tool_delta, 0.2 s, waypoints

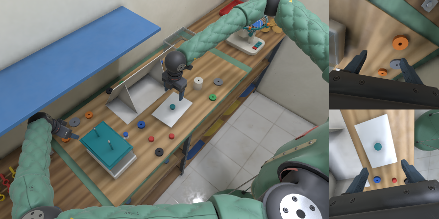R 42 823 660, 0 100 1, 76 0 -65, 80. L -472 943 505, 14 95 28, -89 0 45, 80. Base. Camera 1021, 0 82 57, 100 0 0

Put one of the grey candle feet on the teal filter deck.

R554508514500500500500 L462535517499497498500 B500500500
